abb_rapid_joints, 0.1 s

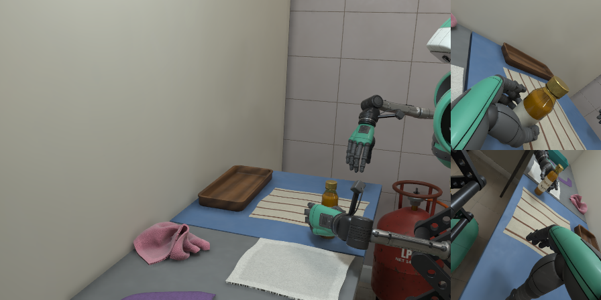R joints 5 67 -3 131 96 -74 -45, 337 -200 97, -1 1 -100, 11 99 1, 96, tips 15 -12 123, 21 106 124, 4 106 125, -13 107 122, -28 104 102. L joints -15 13 28 116 96 -73 5, 374 219 78, -1 -97 -26, -100 1 0, 55, tips 15 -20 124, 21 -102 125, 4 -77 125, -12 -77 122, -28 -90 109. Torso joints 236. Base. Camera 168 1478 584, 36 -89 -26, -92 -38 2
T_ROB_R: MoveAbsJ [5.3,67.4,-2.5,131.2,96.1,-74.3,-45.3], vmax, fine, tool0;
T_ROB_R: g_MoveTo 96.0;
T_ROB_R: Set_thumb [15.0,-12.1,123.1];
T_ROB_R: Set_index [21.1,105.7,124.2];
T_ROB_R: Set_middle [4.0,106.3,125.3];
T_ROB_R: Set_ring [-12.5,106.7,121.6];
T_ROB_R: Set_little [-28.1,104.4,102.2];
T_ROB_L: MoveAbsJ [-15.4,13.1,27.5,116.4,96.1,-73.2,5.1], vmax, fine, tool0;
T_ROB_L: g_MoveTo 54.9;
T_ROB_L: Set_thumb [15.3,-19.5,124.3];
T_ROB_L: Set_index [20.8,-102.0,125.4];
T_ROB_L: Set_middle [4.3,-76.9,125.3];
T_ROB_L: Set_ring [-12.3,-77.0,121.6];
T_ROB_L: Set_little [-27.8,-90.3,108.9];
Set_torso [236.0];
Set_base [0.0,0.0,0.0];

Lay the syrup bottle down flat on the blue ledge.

T_ROB_R: MoveAbsJ [5.3,67.4,-2.6,131.2,96.1,-74.3,-45.3], vmax, fine, tool0;
T_ROB_R: Set_thumb [14.9,-12.0,123.1];
T_ROB_R: Set_ring [-12.6,106.7,121.6];
T_ROB_L: g_MoveTo 54.2;
T_ROB_L: Set_thumb [15.3,-21.5,123.9];
T_ROB_L: Set_index [20.7,-102.0,125.4];
T_ROB_L: Set_middle [4.3,-75.9,124.9];
T_ROB_L: Set_ring [-12.3,-81.1,121.6];
T_ROB_L: Set_little [-27.7,-90.5,108.9];
Set_base [0.2,0.0,0.0];
